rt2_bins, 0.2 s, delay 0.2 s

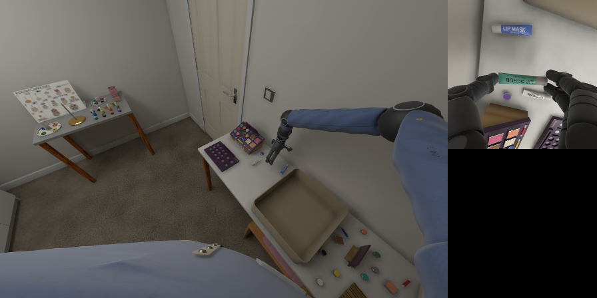R 870 -104 100, 0 0 -100, -92 39 0, 92, tips 0 -58 176, 15 55 178, -15 56 178. Base. Camera 133 20 968, 61 21 -76, 33 -95 0

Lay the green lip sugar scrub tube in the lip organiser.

0 108 99 140 129 130 126 127 128 128 128 128 128 128 128 128 128 128 128 128
